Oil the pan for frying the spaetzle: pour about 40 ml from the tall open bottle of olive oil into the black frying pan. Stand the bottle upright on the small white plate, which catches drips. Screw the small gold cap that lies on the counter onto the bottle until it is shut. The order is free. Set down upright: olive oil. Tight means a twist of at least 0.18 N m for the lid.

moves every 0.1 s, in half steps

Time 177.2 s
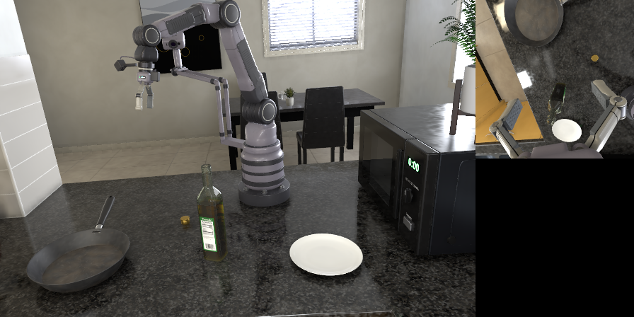C519 R431546504485598487505513599092

hold
R503506499504506497500
R505516498508516493500
R508528497513530486500
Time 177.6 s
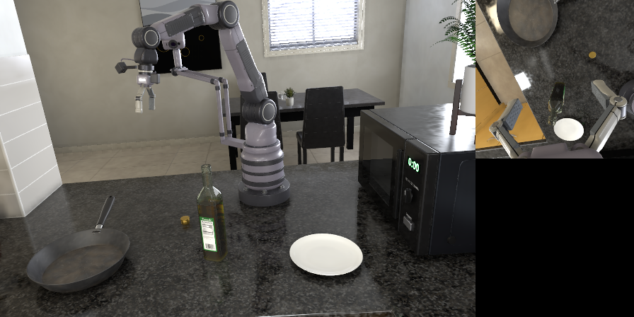C519 R431548504488599492514509599092

R511540496520542483500
R512548493524550483500
R514550494527554482500
R517550493528556483500
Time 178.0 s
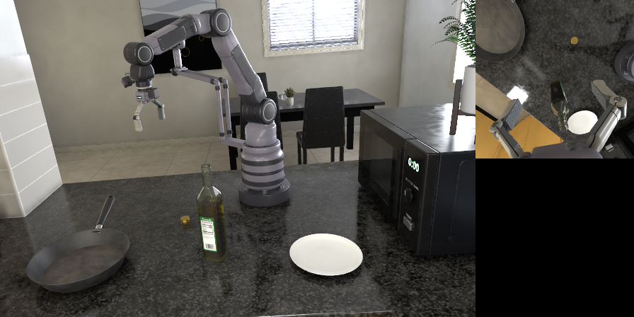C519 R434559502502599513550488586092

R516552494530556484500
R519552494530556484500
R520552492530556484500
R520550492530556484500
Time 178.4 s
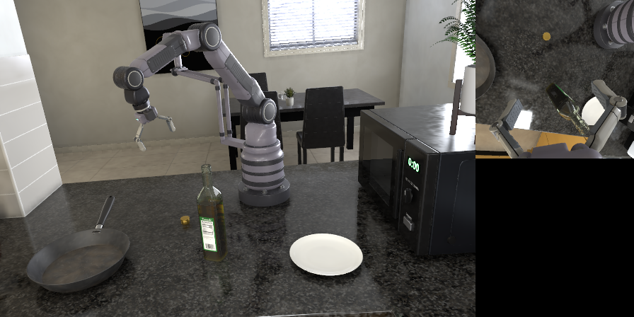C519 R438570501524592530577463553092

R519550494532556484500
R520550492534556485500
R520550490534556485500
R518548491534554485500
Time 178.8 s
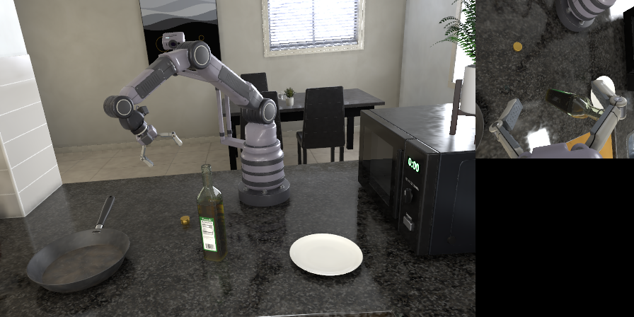C519 R442579499545581537585448512092

R516548490534554485500
R517548488534554485500
R515548487535554484500
R513548486537554484500
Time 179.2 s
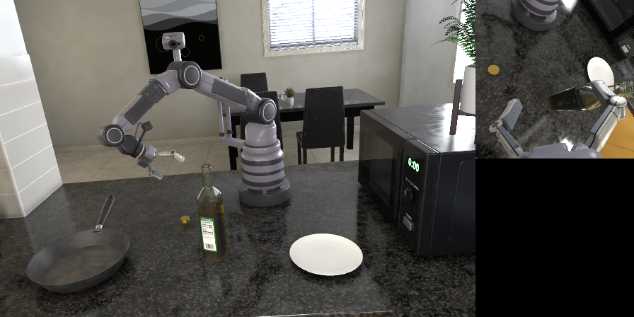C519 R446591496571563532570442459092

R511546486537552484500
R509546486537552483500
R507546486537552483500
R506544483537550483500
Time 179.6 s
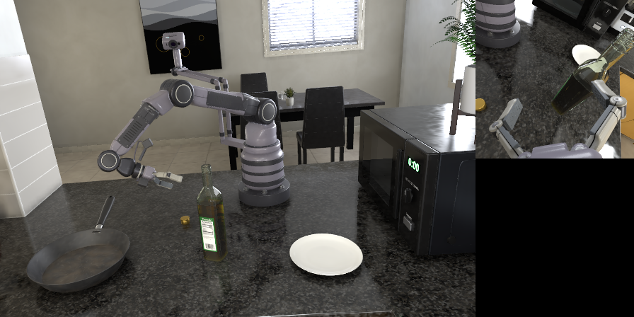C519 R448600493586548519544451425092

R505544480538550481500
R503544479539550479500
R501544480539550479500
R499542479539546479500
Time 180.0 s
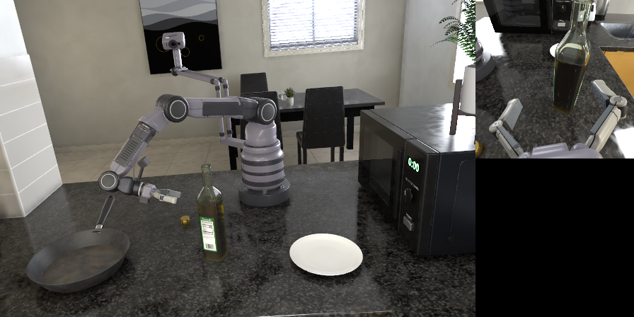C519 R449610489595532497506473404092

R497542479537544478500
R496534480531536482500
R498526486524526487500
R499514493514516494500
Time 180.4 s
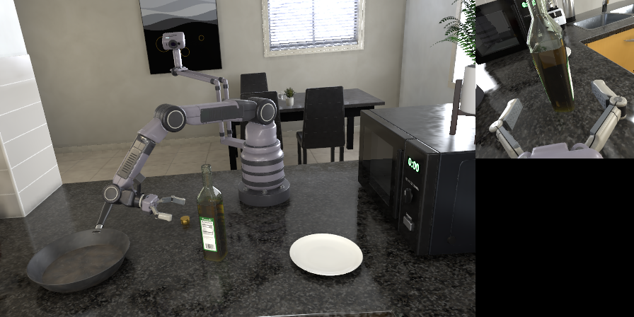C519 R448617485595521476476499403092

R499506497
hold
hold
R502500501
R508500502501504498500
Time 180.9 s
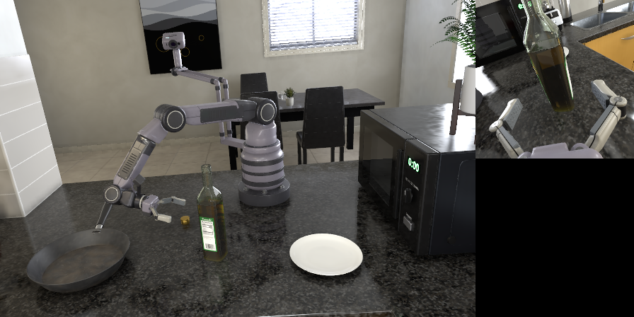C519 R448618485594521475475500403092

R516502503501508498500
R530504503500514500500
R546506502499516502500
R564512491500514500500
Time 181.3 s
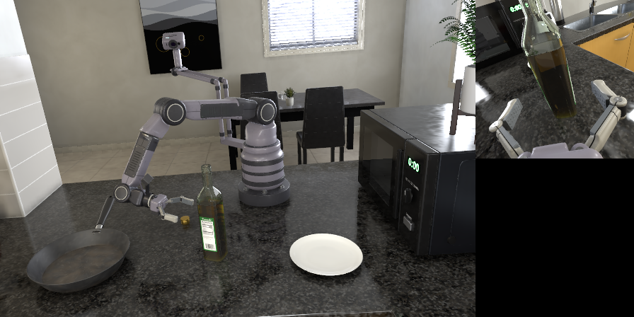C519 R455619485592521466466500406092

R577516480
R572516475500502500500
R560514478
R544510483
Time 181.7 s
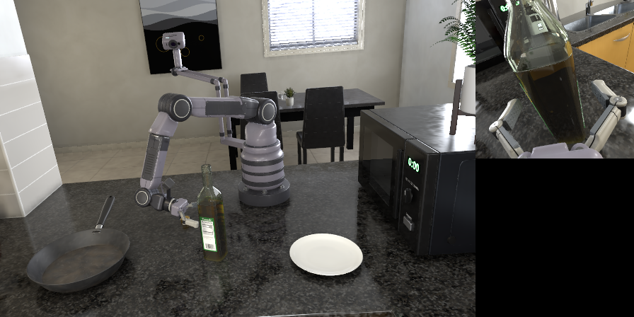C519 R470622481591521463463500407092

R530506488
R517504493
hold
hold
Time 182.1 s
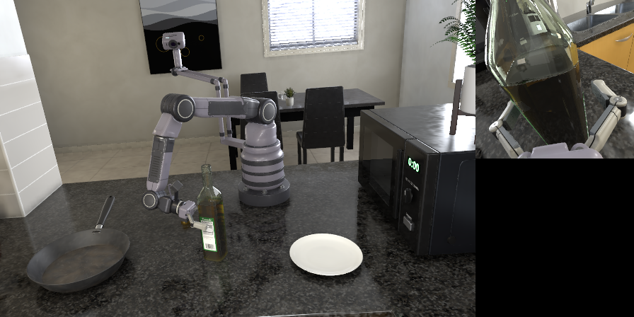C519 R474623479591521463463500407092

hold
R500500500500500500460
R500500500500500500460
R500500500500500500460
R500500500500500500460
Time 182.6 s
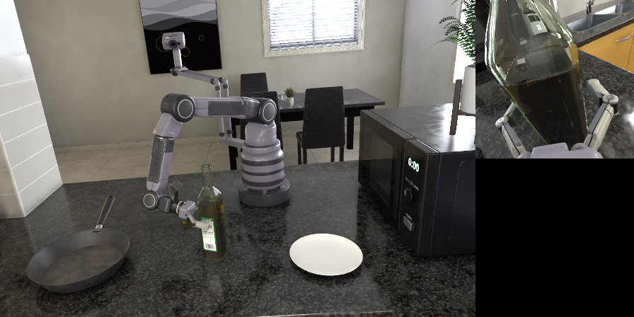C519 R474623479591521463463500407083

R500500500500500500460
R500500500500500500460
R500500500500500500460
R500500500500500500490
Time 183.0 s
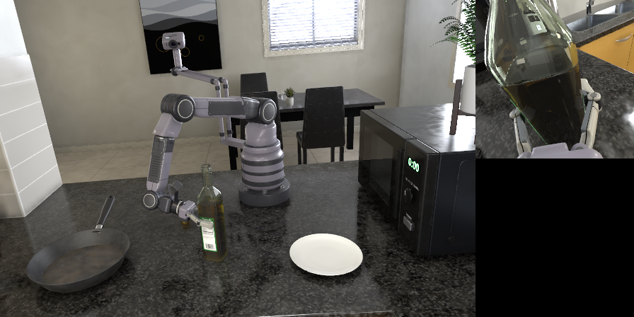C519 R474623479591521463463500407061

R500500500500500500490
R500500500500500500490
hold
hold
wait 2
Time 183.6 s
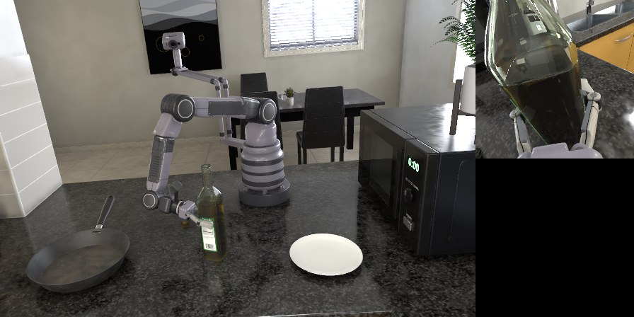C519 R474623479591521463463500407061

R498480499501502498500
R495462497503504495500
R483456494507512490500
R475462492512520484500
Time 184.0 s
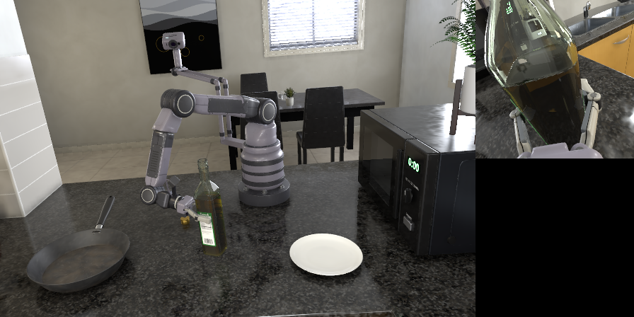C519 R473618478590518460459505409061

R469474491515524478500
R467490490514526476500
R466502492514526476500
R466506492514526476500
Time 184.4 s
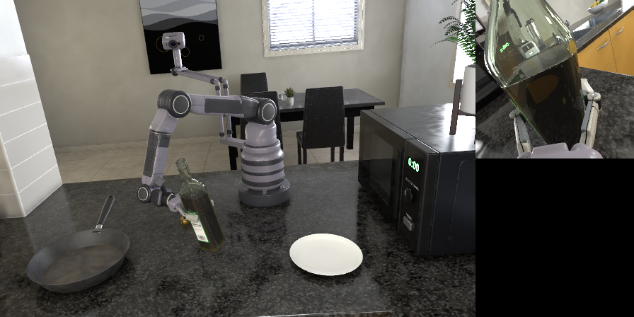C519 R466615476583508445445523420061

R463508493514526476500
R463508493514524476500
R463508493514524476500
R463506493514526476500
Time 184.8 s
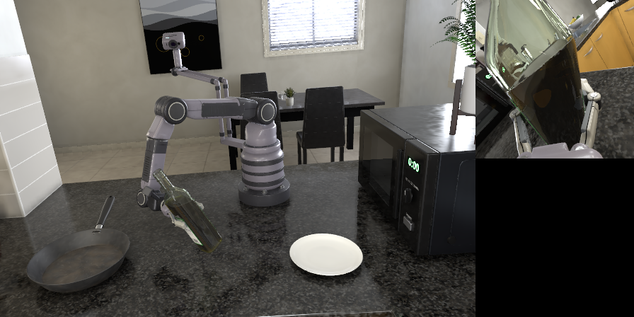C519 R458617475572500431437542435061

R464502491514526476500
R464502491516526477500
R462500491516526477500
R462498491514526476500
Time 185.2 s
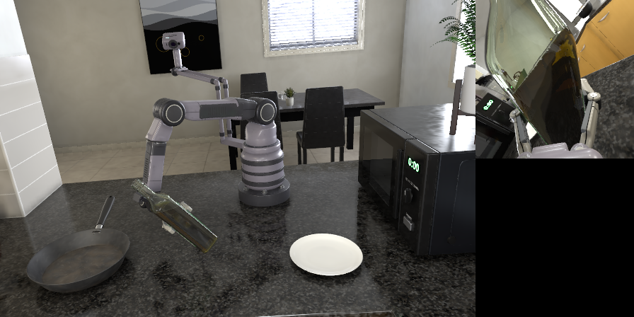C519 R449618473556497417435560453061

R461498492514524476500
R461500492514524476500
R462500491513524473500
R462502491513526473500
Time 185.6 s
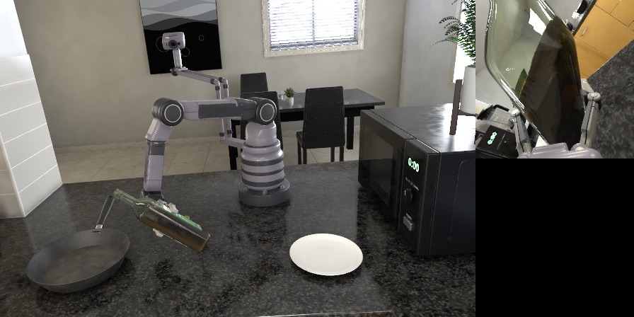C519 R442619471541497409440574470061

R461504494513526473500
R459504493512524475500
R459506493510524474500
R461506494511524472500
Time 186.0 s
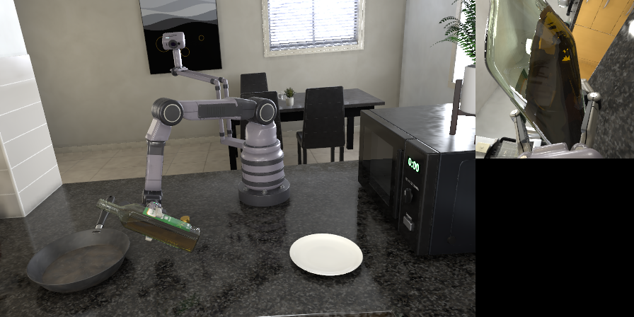C519 R432620470521499402454588490061

R462506495511524472500
R465504494511522477500
R473502496509518482500
R481500498506512487500
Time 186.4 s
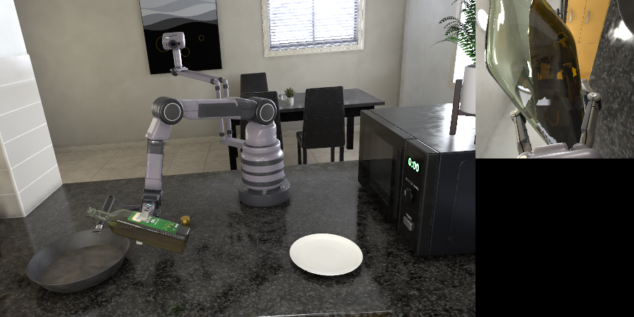C519 R425622469504504400470595503061

R490498497504506493500
hold
R500498500
hold
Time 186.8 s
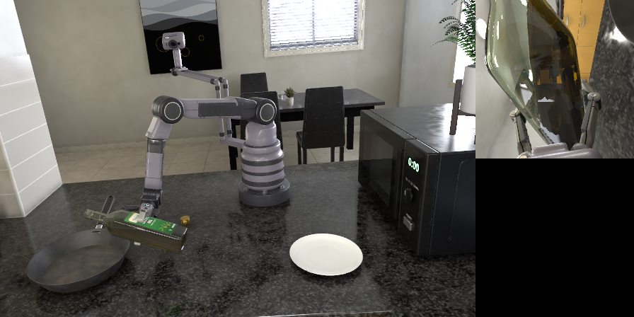C519 R423622468502506400473596505061

hold
R500496500499500497500
hold
hold
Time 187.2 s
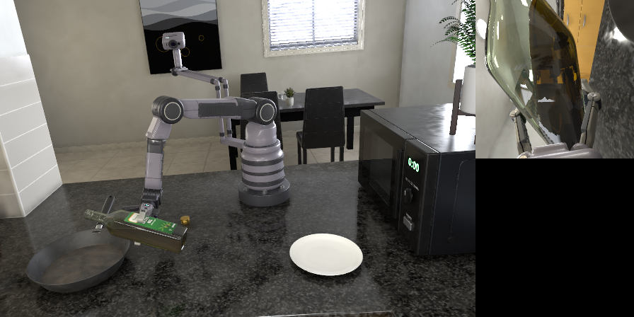C519 R423622468502506400473596505061

hold
hold
hold
hold
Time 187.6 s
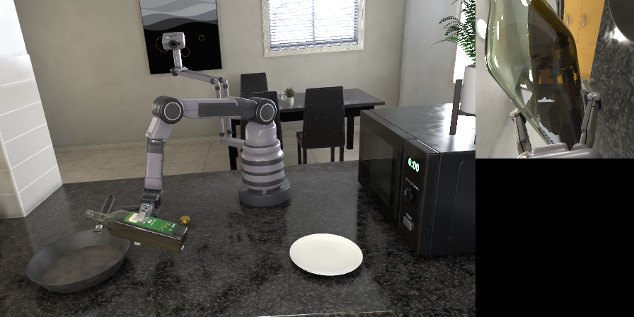C519 R423622468502506400473596505061

hold
hold
R500498500500500496500
R500498500499500493500
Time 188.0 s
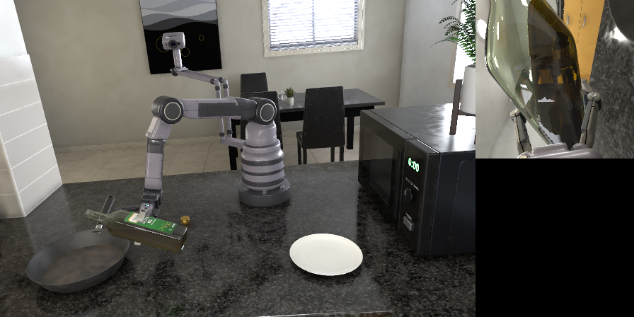C519 R423622468502506400474596505061

R500498500497500488500
R500498500497500483500
R500498500497500483500
R500496500497500483500
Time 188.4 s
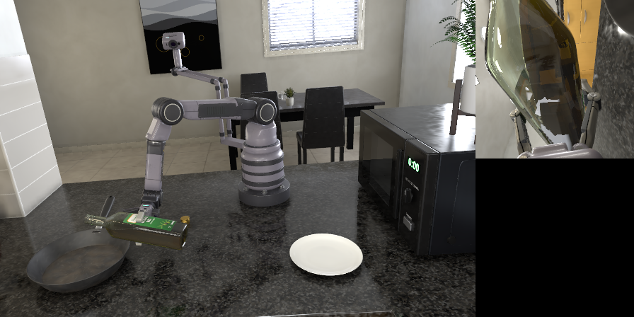C519 R423622468502503400484599503061

R500496500498500486500
R500498500498500490500
R500498500
hold
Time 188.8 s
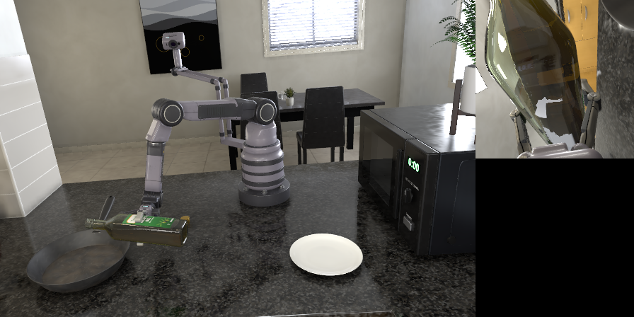C519 R423622468503502400492600502061

hold
hold
hold
hold
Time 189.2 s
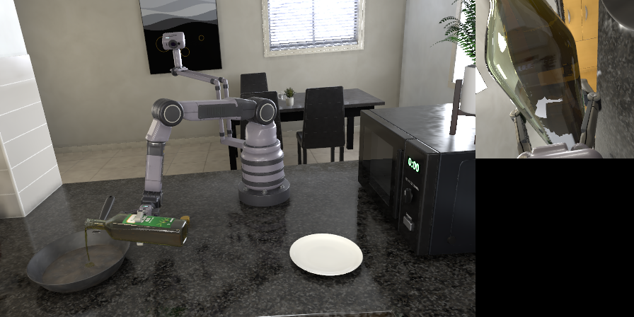C519 R423622468503502400491600502061

hold
hold
hold
hold
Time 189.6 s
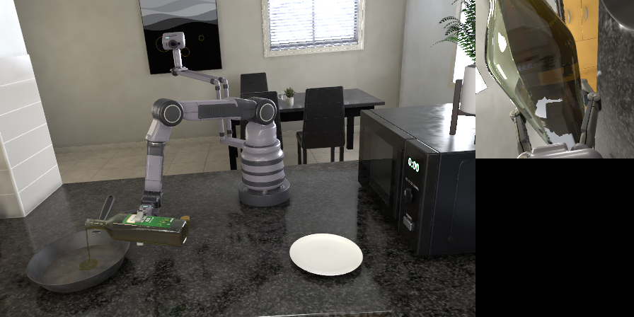C519 R423622468503502400491600502061

hold
hold
hold
hold
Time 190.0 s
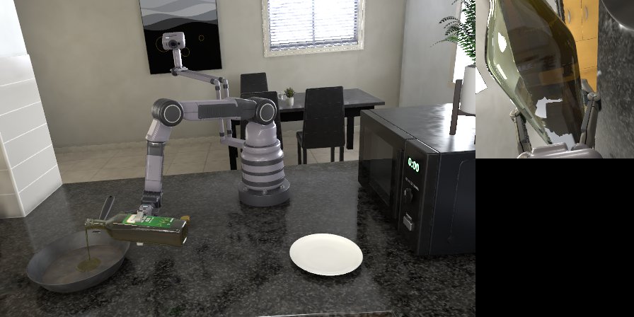C519 R423622468503502400491600502061

hold
hold
hold
hold
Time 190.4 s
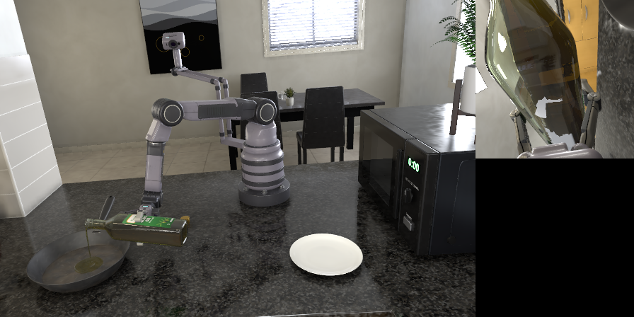C519 R423622468503502400491600502061

hold
hold
hold
hold
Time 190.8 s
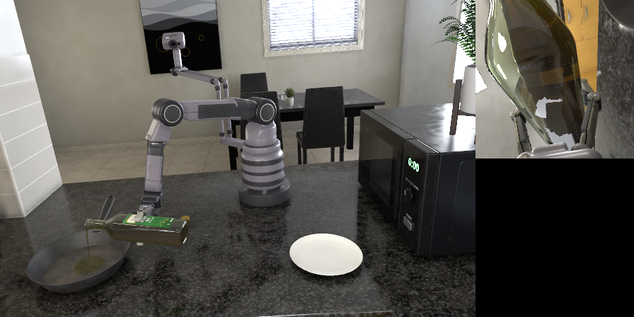C519 R423622468503502400491600502061

hold
hold
hold
hold
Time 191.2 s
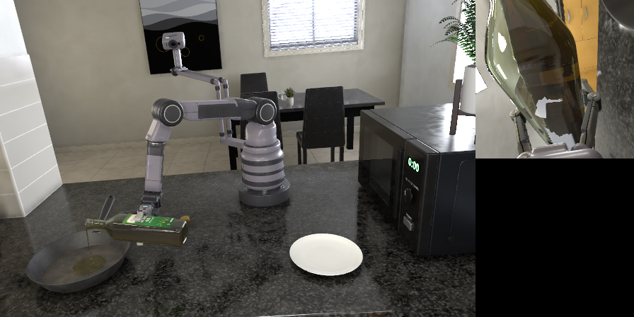C519 R423622468503502400491600502061

hold
hold
hold
hold
